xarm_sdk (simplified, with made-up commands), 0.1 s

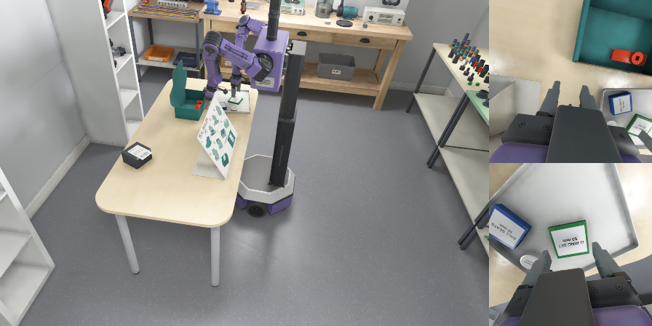R 275 -170 70, 0 -1 -100, -18 -98 1, 81. L 401 141 133, 25 1 -97, 4 -100 0, 40. Base. Camera -129 1954 1315, 11 -74 -66, -98 -19 6
right.set_servo_cartesian([274.9, -170.1, 70.1, 179.7, -0.1, -10.5])
right.set_gripper_position(735)
left.set_servo_cartesian([401.5, 141.5, 132.5, -179.9, -14.8, 2.4])
left.set_gripper_position(364)
base.move(0.0, 0.0, 0.0)

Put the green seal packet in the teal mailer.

right.set_servo_cartesian([274.6, -169.4, 28.4, 179.8, -0.2, -11.2])
right.set_gripper_position(850)
left.set_servo_cartesian([401.8, 141.7, 132.3, -179.9, -14.7, 2.4])
base.move(-0.1, 0.0, 0.0)
